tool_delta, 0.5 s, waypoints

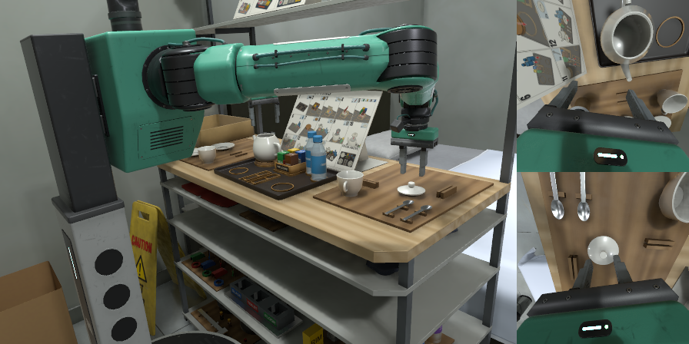R 403 350 997, 0 100 0, -77 0 63, 40. L 5 272 1520, 0 100 -1, -95 0 -31, 94. Base. Camera 427, -3 30 95, 100 8 0

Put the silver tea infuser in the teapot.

R500500500500500500500 L353447540500500554500 B500500500
